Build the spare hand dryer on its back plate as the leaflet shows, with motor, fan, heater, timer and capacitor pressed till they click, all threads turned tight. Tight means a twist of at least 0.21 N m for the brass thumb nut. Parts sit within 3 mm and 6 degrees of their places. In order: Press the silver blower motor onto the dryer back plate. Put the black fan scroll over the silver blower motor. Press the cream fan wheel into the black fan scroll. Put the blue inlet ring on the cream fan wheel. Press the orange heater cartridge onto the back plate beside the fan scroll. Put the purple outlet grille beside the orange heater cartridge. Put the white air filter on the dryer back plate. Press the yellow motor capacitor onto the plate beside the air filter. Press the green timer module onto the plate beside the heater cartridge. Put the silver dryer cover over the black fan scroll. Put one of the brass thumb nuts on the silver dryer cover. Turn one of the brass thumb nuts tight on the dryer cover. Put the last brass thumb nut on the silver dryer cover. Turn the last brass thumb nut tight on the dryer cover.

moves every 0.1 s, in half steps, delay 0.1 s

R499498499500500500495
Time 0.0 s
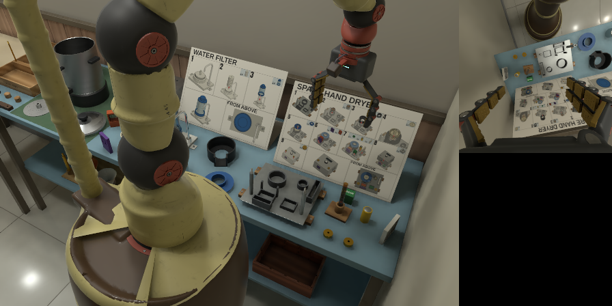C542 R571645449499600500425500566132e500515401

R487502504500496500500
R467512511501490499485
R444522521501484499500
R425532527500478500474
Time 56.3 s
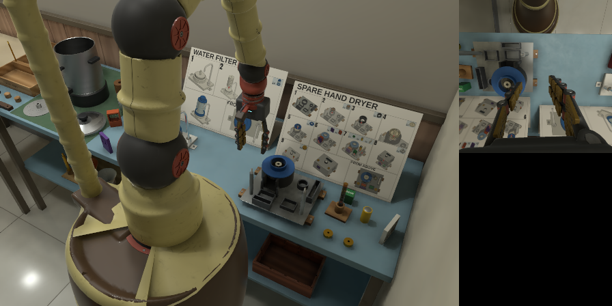C542 R512698484501600499409501542063e490536438

R399496525500490503500
R398498527500490503500
R396498528501490504500
R396498528503490503500
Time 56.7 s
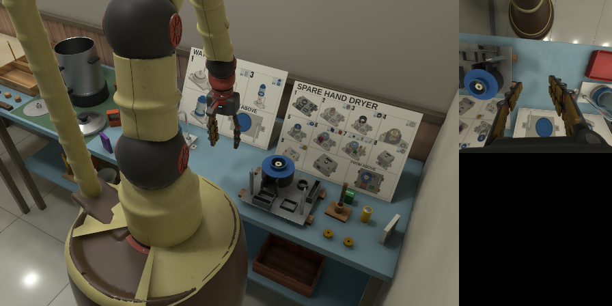C542 R490698489501600499407501536063e478536441

R398498527501490501500
R398498527500490503500
R396496528501490504500
R398498527501490504503
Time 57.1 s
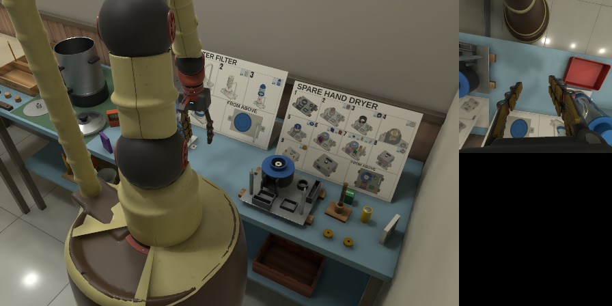C542 R471698495501600499404501529063e469537443

R398498527501490501500
R398496530501490501500
R398496527500490503500
R402498526500490503500
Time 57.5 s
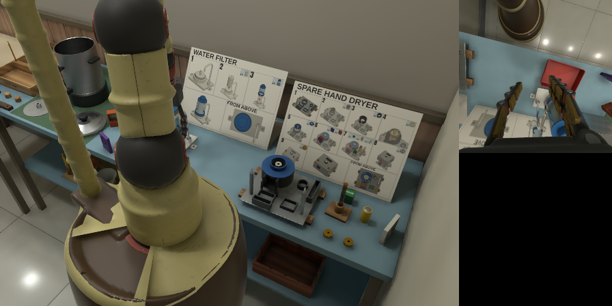C542 R449698501501600500403501522065e456539446

R415498522501492501500
R428496519503492503500
R448496511
R466496507500496503500
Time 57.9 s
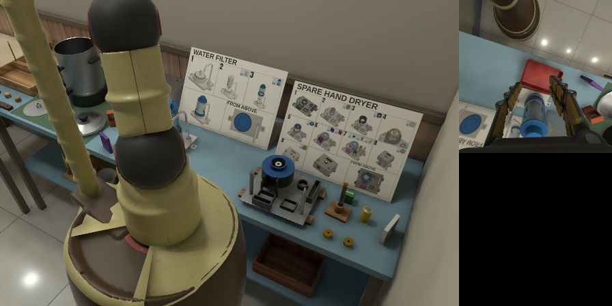C542 R429698507501600500401501515066e445542448

R483498502
hold
hold
hold
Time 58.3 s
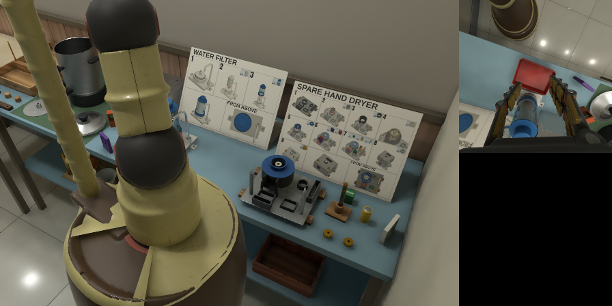C542 R426698508500600499401500514066e444543449

hold
B500504500
B499511500
B498520500
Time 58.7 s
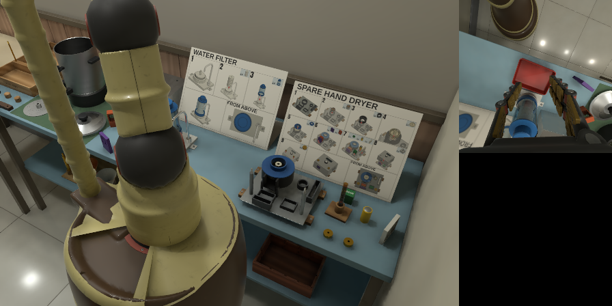C542 R425697508500600500401500514066e443543450

B498527500
B498533500
B497539500
B497543500
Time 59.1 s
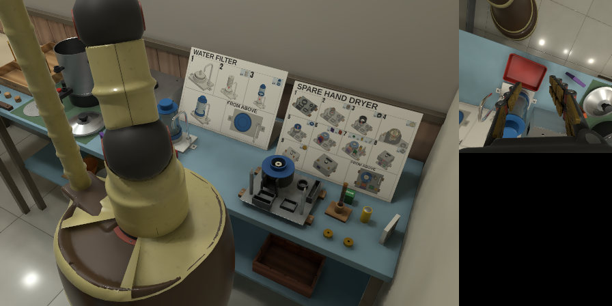C542 R415698516500600499401500514066e431543459

B497546500
B497547500
B497546500
B497543500
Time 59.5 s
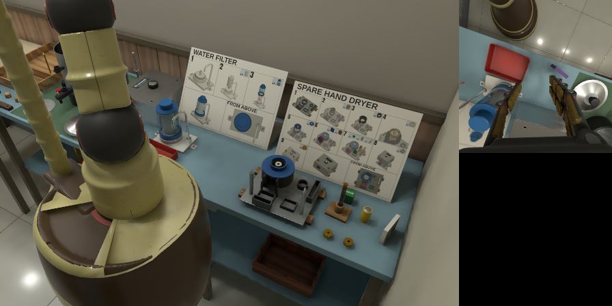C542 R401698527500600499401500514066e420543468

B497540500
B497535500
B498528500
B499521500
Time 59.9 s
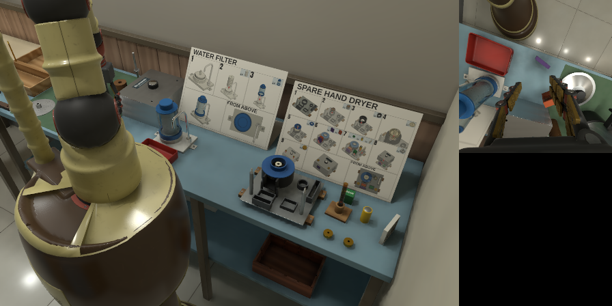C542 R387698538500600499401500514066e405543480

B499513500
hold
hold
hold
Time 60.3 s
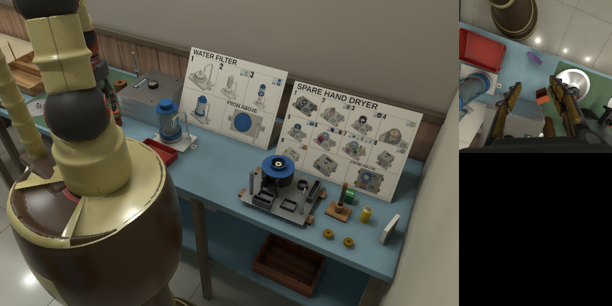C542 R383698541500600499401500514066e402542482

hold
hold
R495500518500492500500
R495500537500482500500
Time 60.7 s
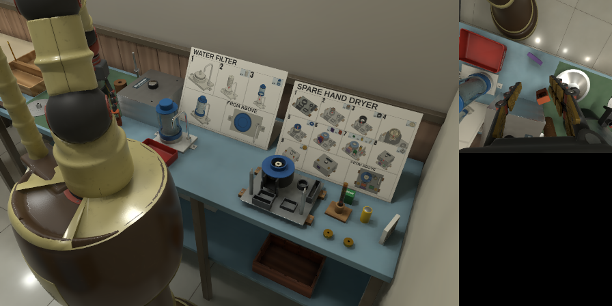C542 R383698541500600499401500514066e402544483

R495502555500474500500
R493504568501468499500
R493506573501466499500
R492510572503468500500
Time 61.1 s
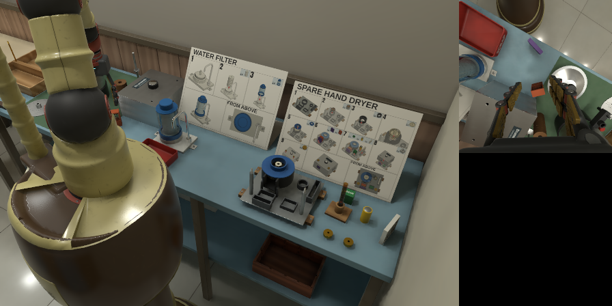C542 R382699554500600499400500493066e401550490

R493528552503476500500
R497542530503484500500
R498550510
R500546500
